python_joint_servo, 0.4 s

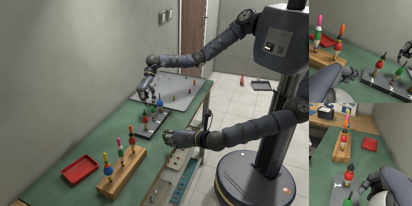R joints 43 24 -15 66 56 -70 -7, 676 -240 133, -8 37 -93, 96 27 3, 19, tips 15 23 125, 15 72 126, 6 43 74, -10 40 66, -21 39 60. L joints 55 15 -57 40 121 -50 -19, 665 14 111, -30 -79 -54, -92 38 -4, 96, tips 15 12 123, 21 -106 124, 4 -106 125, -12 -107 122, -28 -104 102. Torso joints 803. Base. Camera 1077 660 755, -36 -76 -54, -89 46 -5
right.servo_j([0.745, 0.423, -0.255, 1.148, 0.975, -1.228, -0.128])
right.gripper.move(0.019)
right.move_thumb(0.015, 0.023, 0.125)
right.move_index(0.015, 0.072, 0.126)
right.move_middle(0.006, 0.043, 0.074)
right.move_ring(-0.010, 0.040, 0.066)
right.move_little(-0.021, 0.039, 0.060)
left.servo_j([0.962, 0.268, -0.988, 0.698, 2.106, -0.864, -0.326])
left.gripper.move(0.096)
left.move_thumb(0.015, 0.012, 0.123)
left.move_index(0.021, -0.106, 0.124)
left.move_middle(0.004, -0.106, 0.125)
left.move_ring(-0.012, -0.107, 0.122)
left.move_little(-0.028, -0.104, 0.102)
torso.move(0.803)
base.move(0.000, 0.000, 0.000)

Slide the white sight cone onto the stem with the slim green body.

right.servo_j([0.689, 0.544, -0.187, 1.375, 0.986, -1.343, 0.023])
right.move_index(0.015, 0.071, 0.126)
right.move_little(-0.021, 0.039, 0.059)
left.servo_j([0.961, 0.269, -0.988, 0.701, 2.105, -0.863, -0.324])
